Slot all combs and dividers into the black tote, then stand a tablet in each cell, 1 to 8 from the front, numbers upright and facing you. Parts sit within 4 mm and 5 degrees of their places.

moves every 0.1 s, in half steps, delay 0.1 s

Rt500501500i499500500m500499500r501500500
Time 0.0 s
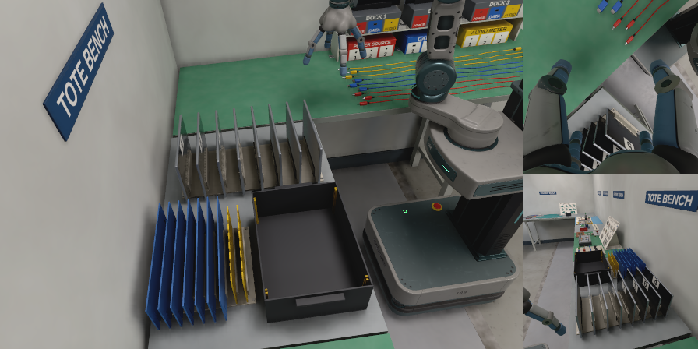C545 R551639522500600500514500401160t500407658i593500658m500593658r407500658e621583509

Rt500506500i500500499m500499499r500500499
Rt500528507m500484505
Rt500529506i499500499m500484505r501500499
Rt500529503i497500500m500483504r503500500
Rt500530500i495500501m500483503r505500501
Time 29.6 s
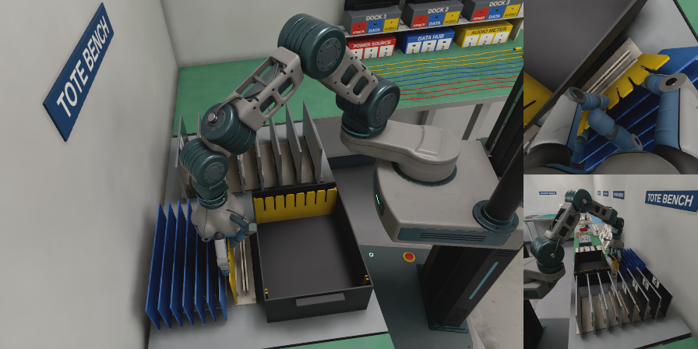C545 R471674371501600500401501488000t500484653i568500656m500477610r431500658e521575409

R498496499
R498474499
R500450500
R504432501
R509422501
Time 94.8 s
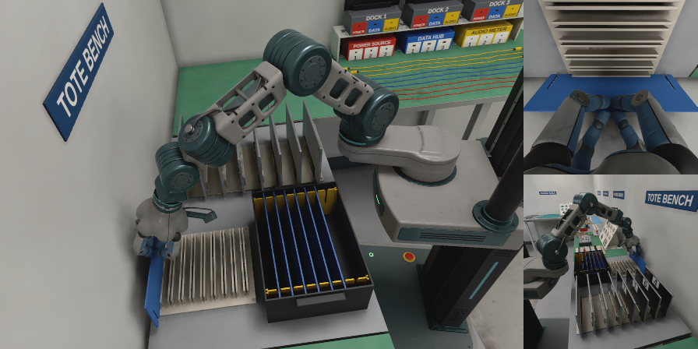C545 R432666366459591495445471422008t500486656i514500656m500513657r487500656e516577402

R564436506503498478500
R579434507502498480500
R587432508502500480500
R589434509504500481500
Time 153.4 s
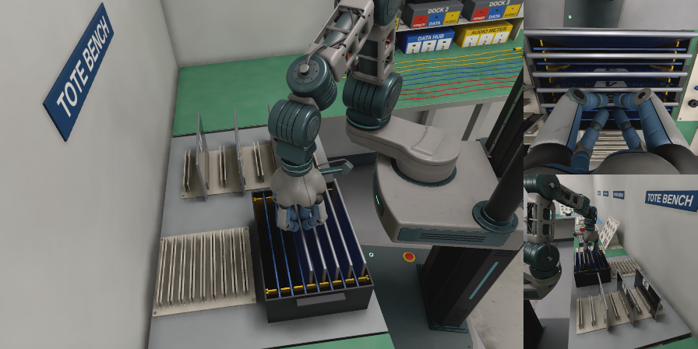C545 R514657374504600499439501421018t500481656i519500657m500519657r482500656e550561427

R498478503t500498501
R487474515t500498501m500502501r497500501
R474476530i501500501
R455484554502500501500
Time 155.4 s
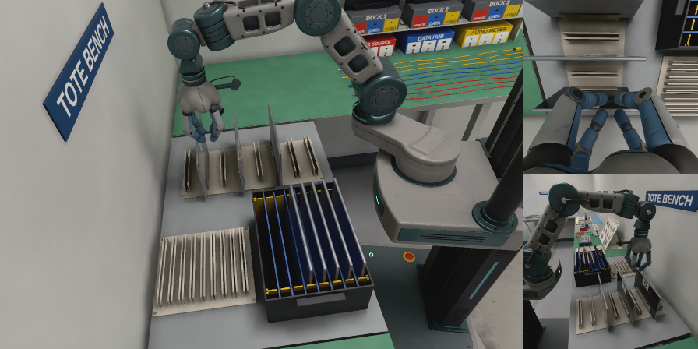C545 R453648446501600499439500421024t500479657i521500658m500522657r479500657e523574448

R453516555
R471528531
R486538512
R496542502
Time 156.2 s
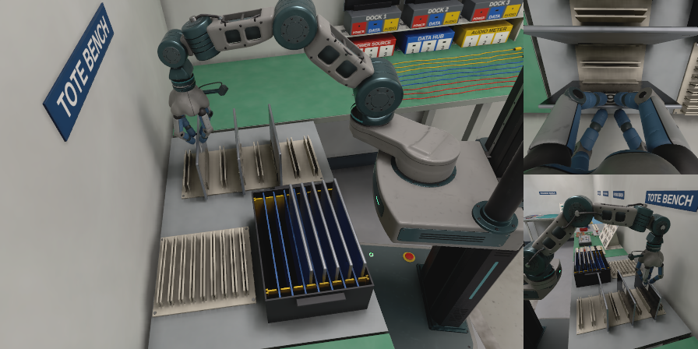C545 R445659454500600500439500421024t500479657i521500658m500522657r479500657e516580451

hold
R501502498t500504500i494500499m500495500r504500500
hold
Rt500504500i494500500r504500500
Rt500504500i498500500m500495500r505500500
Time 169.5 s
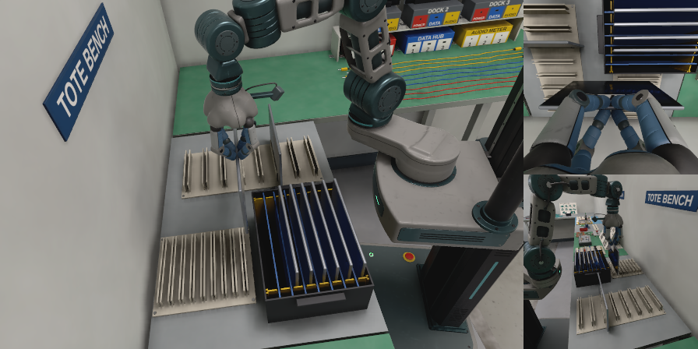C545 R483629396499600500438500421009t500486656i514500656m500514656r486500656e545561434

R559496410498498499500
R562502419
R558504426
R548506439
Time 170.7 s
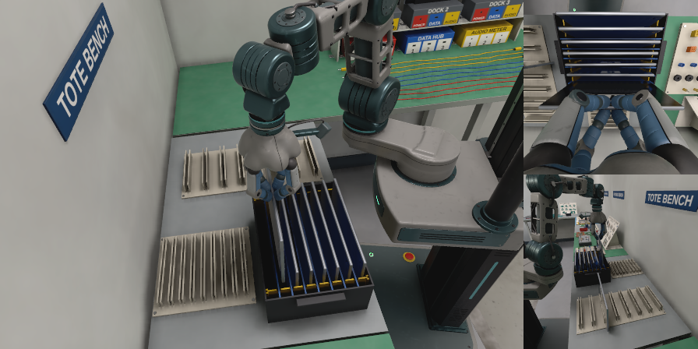C545 R501633372500600500439500421009t500486656i514500656m500514656r486500656e548560426

R500558500501500498500t500516491i474498483m499476484r526498483
R497578500500500497500i475498484m499477485r525498484
R496590499501500496500t500515492i476498485m499478486r524498485
R497580500501500496500i477498486m499479487r524498486
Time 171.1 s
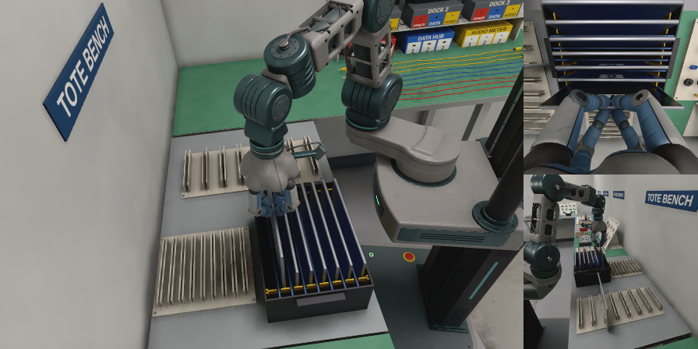C545 R500649372502600501439502421010t500485656i515500656m500514656r486500656e544563423

R497560500500500497500t500514493i477498486m499479487r523498486
R497536500i477498486m499479487r523498486
R499520502i478498486r523498486
R502512501i478498486m499480487r523498486
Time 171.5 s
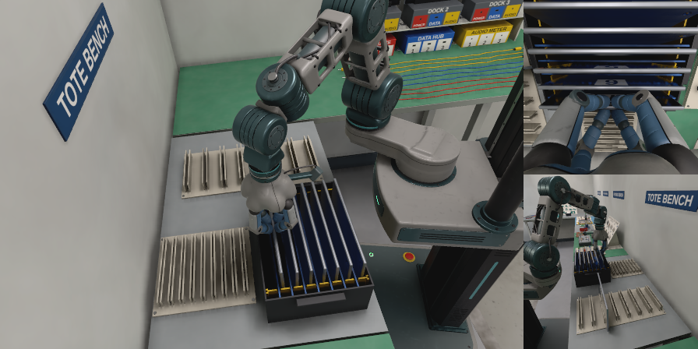C545 R499659372503600501439503421010t500485657i515500656m500514656r486500657e541565421

R502508501i478498486m499480488r522498486
Ri478498487m499480488r522498487
R500500500i478498487m499480488r522498487
Ri478498487m499480488r522498487
Ri478498487m499480488r522498487
R502502501t500510495i483498491m499485492r517498491
R502504501t500504498i494499497m500495497r506499497
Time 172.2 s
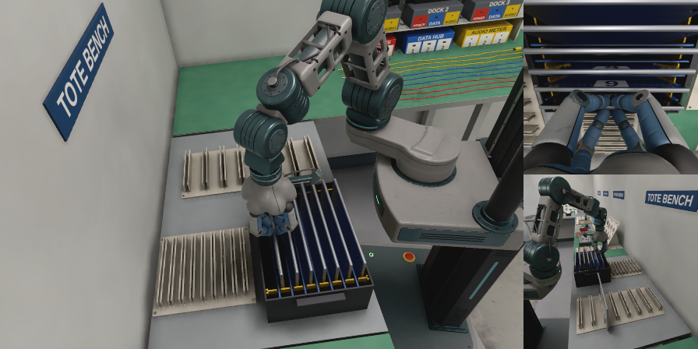C545 R500660372503600501439503421010t500485656i515500657m500514656r486500657e541566421

Rt500499500i501500500m500501500r499500500
Rt500497500i503500500m500503500r497500500
Rt500497500i503500500m500503500r497500500
hold
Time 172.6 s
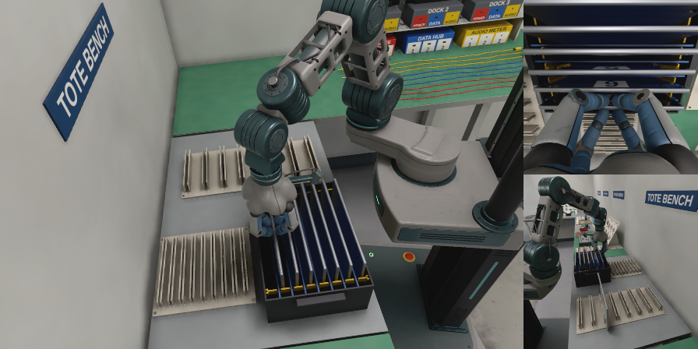C545 R500660372503600501439503421016t500482657i518500657m500517656r483500657e541566421

Rt500498500i502500500m500502500r498500500
hold
R500498500
R503494500r499500500
R503492500t500499500i501500500m500501500r498500500
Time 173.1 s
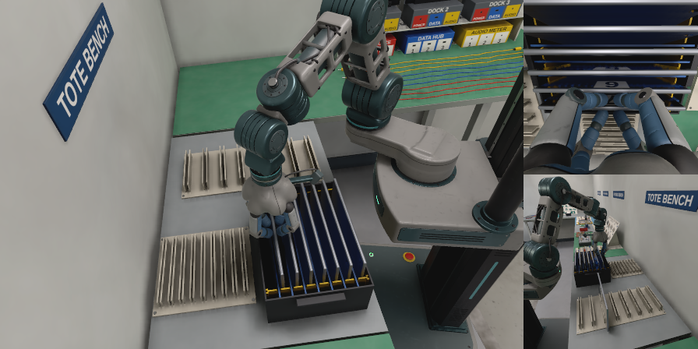C545 R500660372503600501439503421020t500480657i519500657m500519656r481500657e542565421

R503494500m500501501
R502494501t500499501m500502501
R502494501m500501501
R502492501i501500500
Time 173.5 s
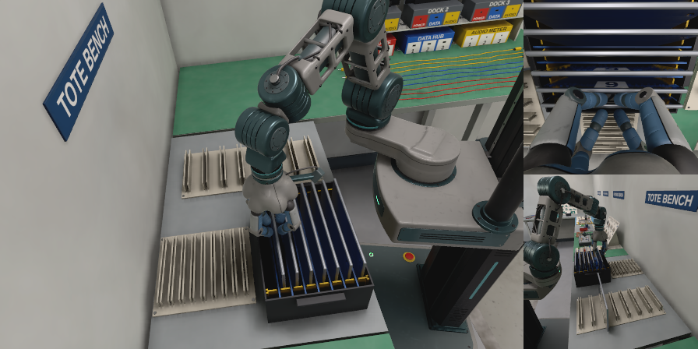C545 R500658372503600501439503421022t500479657i520500657m500521657r479500657e542565421

R503492500
R501488498
R500484500
R499478504
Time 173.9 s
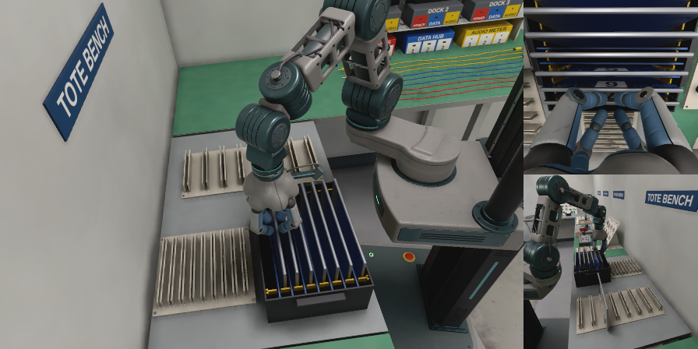C545 R501656372503600501439503421023t500479658i521500657m500521657r479500657e543564422

R502476518
R501476537
R501482567
R500490590499500502500
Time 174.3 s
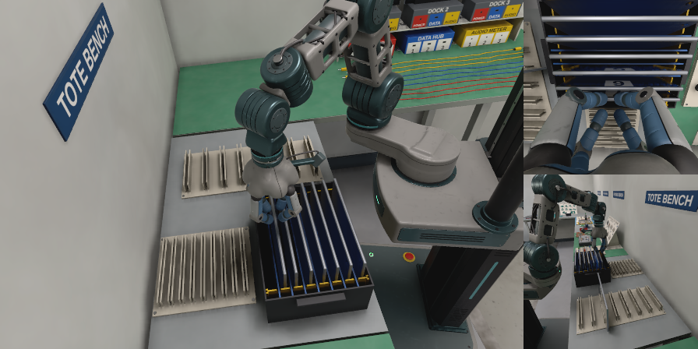C545 R501651380503600501439503421023t500479658i521500657m500521657r479500657e546562428

R500494603
R501496606
R500496603502500501500
R500496603
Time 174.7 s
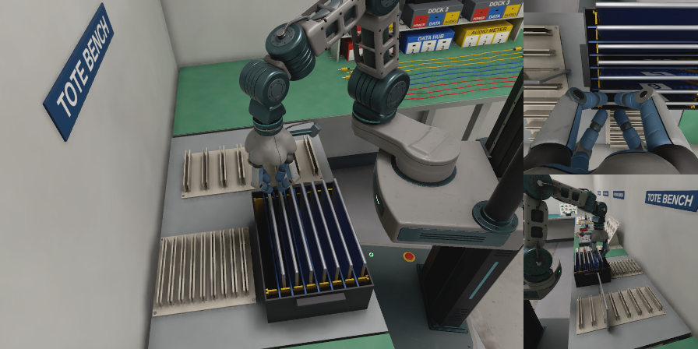C545 R501650402502600500439502421023t500479658i521500657m500521657r479500657e554560441

R501494606
R501494606500500500500
R500496603
R502496604
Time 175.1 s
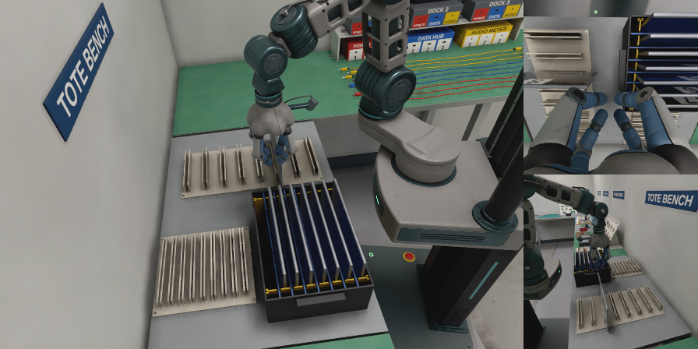C545 R501649424501600500439501421023t500479658i521500657m500521657r479500657e562558450

R499494605500502503500
R501494606
R502496604
R500498600
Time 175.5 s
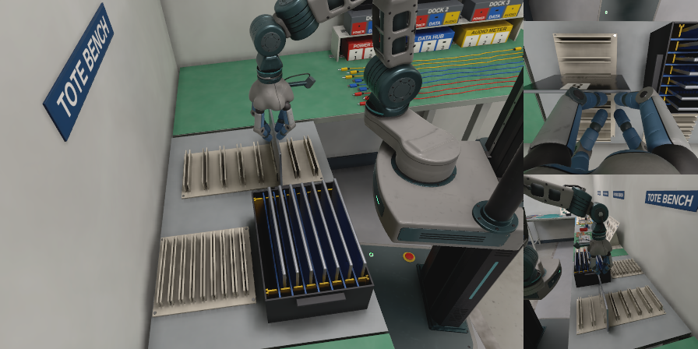C545 R501648447500600500439500421023t500479658i521500657m500521657r479500657e568558456

R500506583
R500518562502500501500e501506520
R500530534
R501538516
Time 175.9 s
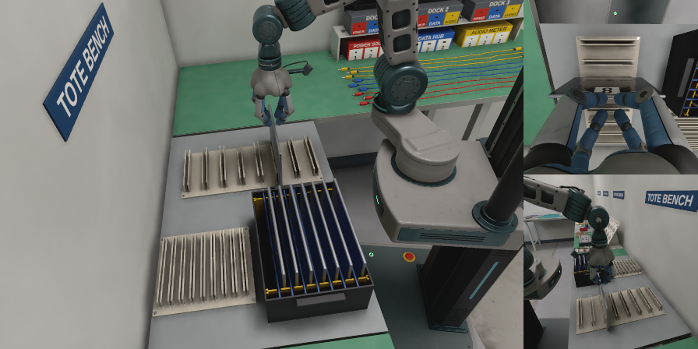C545 R501652461500600500439500421023t500479658i521500657m500521657r479500657e568559460

R498540503
R498536499
R501520498
hold
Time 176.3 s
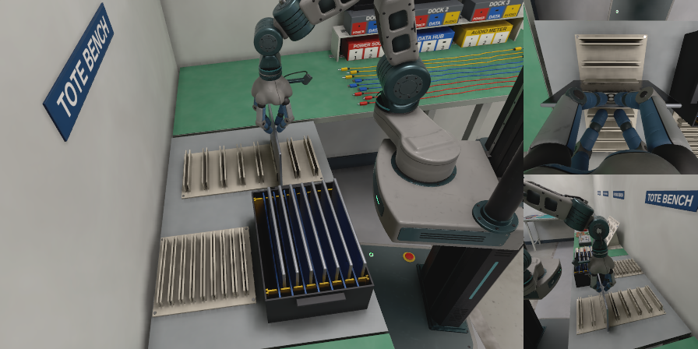C545 R501659461500600500439500421023t500479658i521500657m500521657r479500657e565560460

R500500500
hold
hold
Rt500505500i496500501m500495500r504500501
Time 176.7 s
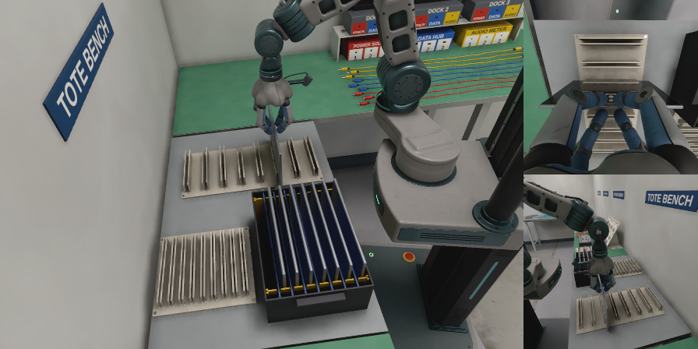C545 R501659461500600500439500421023t500479658i521500657m500521657r479500657e565560460

R500502500
Rt500506500i496500500m500495500r504500500
Rt500501500i494500500r506500500
Ri494500500m500500499r501500500
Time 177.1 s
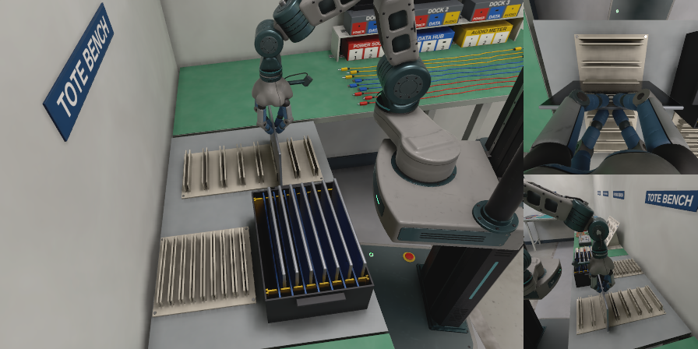C545 R501659461500600500439500421015t500483658i517500658m500517658r483500658e565560460

Rt500503499i498500499m500497499r502500499
Rt500513494i485500491m500483491r516500491
Rt500522487i472500480m500469481r530500480
Rt500527483i464500472m500462472r538500472
Ri465500474
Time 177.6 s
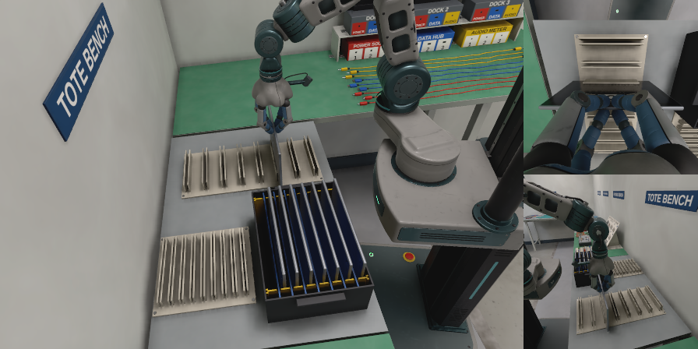C545 R501659461500600500439500421010t500486657i514500657m500515657r485500657e565560460

R500496500t500524484r536500473
R501490498
R501468496
R501444491
R502422484
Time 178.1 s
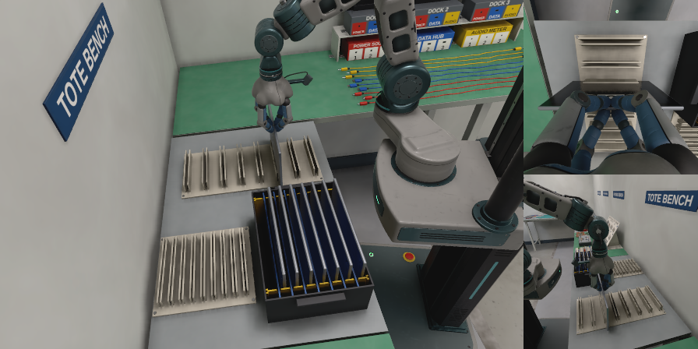C545 R501655461500600500439500421009t500487657i514500656m500515657r486500657e567559460

R503412475
R503408461
R505408452
R505408445
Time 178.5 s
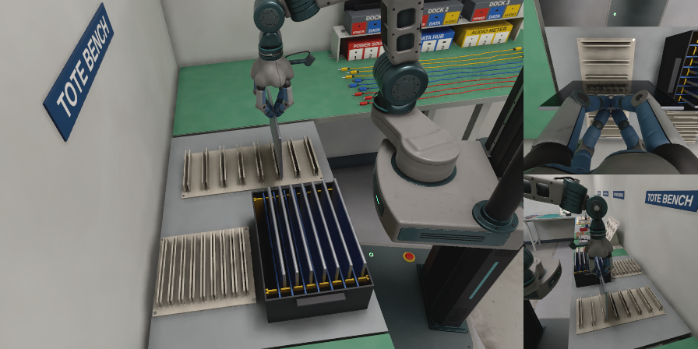C545 R502637454499600501439500421009t500487657i514500656m500514657r486500657e573557458

R503412441
R496428426
R489448411
R485470401
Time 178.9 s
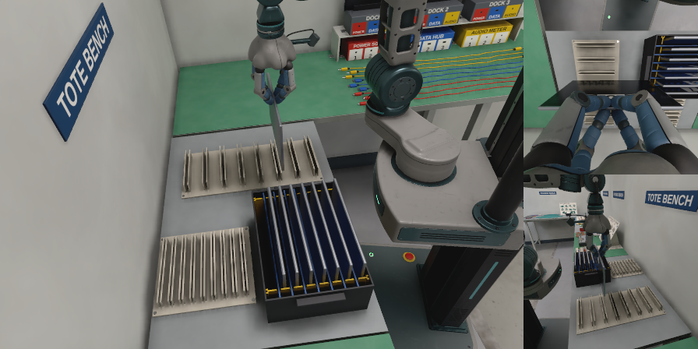C545 R502621440499600500439500421009t500487657i514500656m500514657r486500657e572557455

R481486398
R480496397
R480498397
R480498397
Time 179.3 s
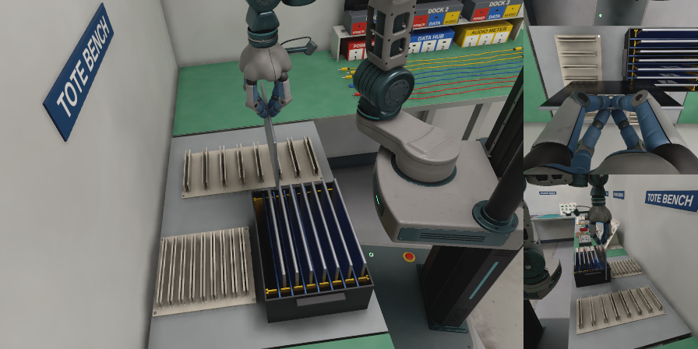C545 R498618419500600501439501421009t500487656i514500656m500514657r486500657e562557447

R480498397
R478498396
R481498396
R482502397e452518444
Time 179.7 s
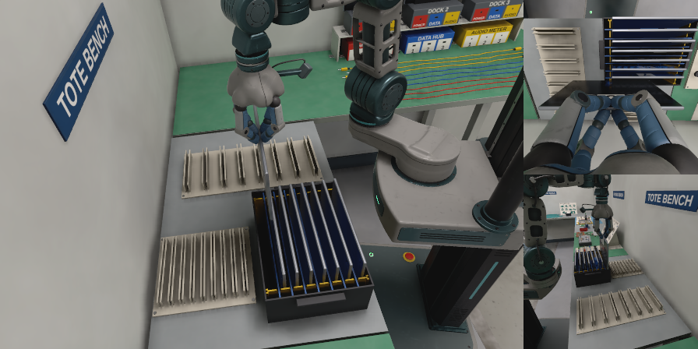C545 R493619397500600501438501421009t500487656i514500656m500514657r486500657e551559436

R486510402
R497528417
R507542431
R515544452
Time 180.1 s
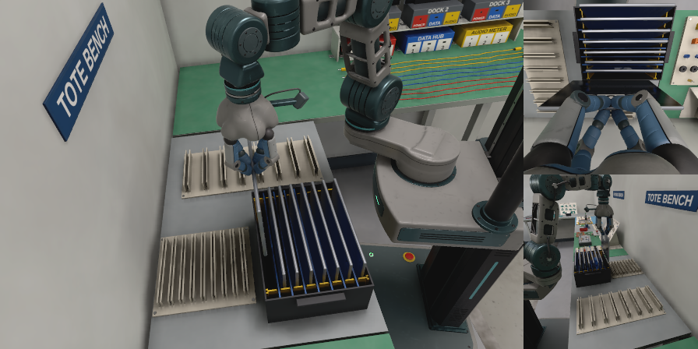C545 R492623377500600501438501421009t500487656i514500656m500514657r486500657e544562425

R513536468
R508520486
hold
hold
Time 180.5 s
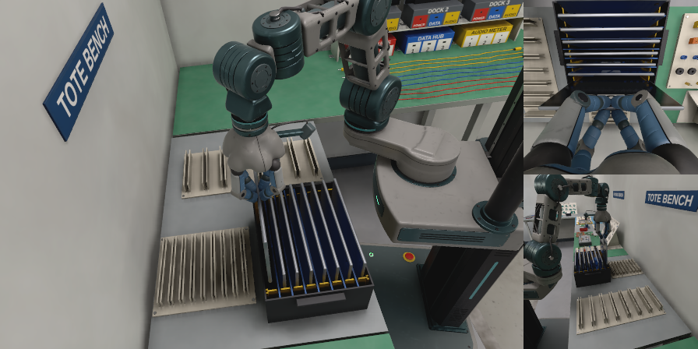C545 R494630371500600501439500421009t500487656i514500656m500514657r486500657e543563423

hold
R502516501t500522486i468500477m499466475r534500475
R503538502t500520488i471500480m499469478r531500478
R502560504498500499500t500518489i474501482m499471480r529501480
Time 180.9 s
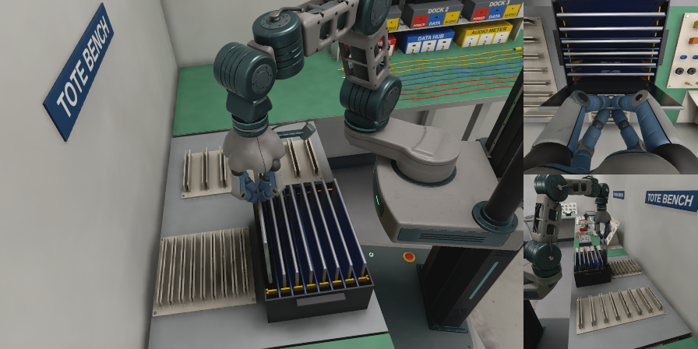C545 R494633371500600500439500421009t500487657i514500656m500515657r485500657e543563423

R499572502500500497500t500517491i475501484m498472482r527501482
R497578500t500516491i476501485m498474483r526501483
R497574498500500497500i477501486m498475484r525501484
R497560500t500515491i478501486m498475484
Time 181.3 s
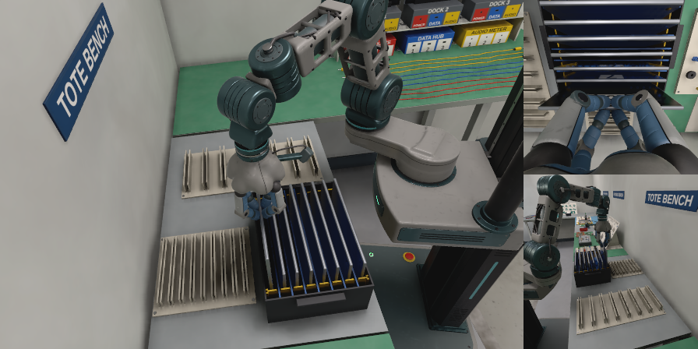C545 R493649371501600500439501421010t500486657i514500657m500515657r485500657e540566421

R497544500500500497500t500515492m498476485r524501485
R500528500i479501487m498476485r524501485
R500518500i479501487m498476485r524501485
R502510501i479501487m498476485
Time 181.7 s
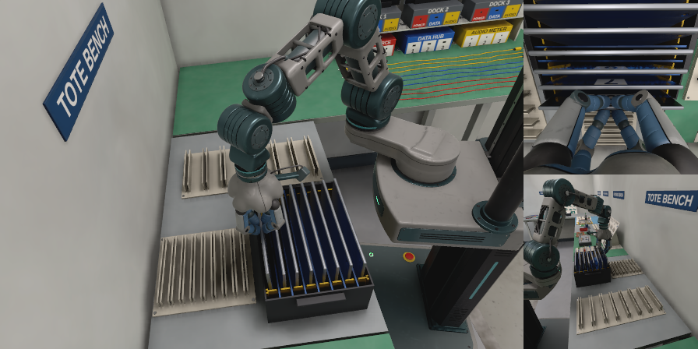C545 R493658371503600500439502421010t500486657i514500657m500515657r485500657e538567419

R502506501t499514492i479501487m498476485r523501485
R502502501i479501487m498477485
Ri479501487m498477485
Rm498477486r523501486
